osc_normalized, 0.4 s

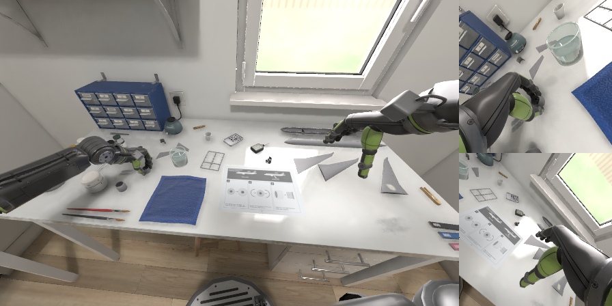R 328 -327 249, 0 0 -100, 100 0 0, 96, tips 15 -12 123, 21 106 124, 4 106 125, -13 107 122, -28 104 102. L 580 271 15, 0 1 -100, -97 26 0, 20, tips 15 -29 125, 24 -63 126, 7 -63 125, -10 -40 61, -22 -40 55. Base. Camera 103 -13 500, 73 -11 -68, -15 -99 0

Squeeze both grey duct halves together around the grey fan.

[0.000, 0.000, 0.000, 0.000, 0.000, 0.000, -1.00, 0.000, 0.000, 0.000, 0.000, 0.000, 0.000, 0.000, 0.000, 0.000, 0.000, 0.000, 0.000, 0.000, 0.000, 0.000, 0.000, 0.000, 0.000, 0.000, 0.000, 0.000, 0.90, 0.000, 0.000, 0.000, 0.000, 0.000, 0.000, 0.000, 0.000, 0.000, 0.000, -0.006, -0.005, 0.000, 0.000, 0.000, 0.000, 0.000, 0.000]
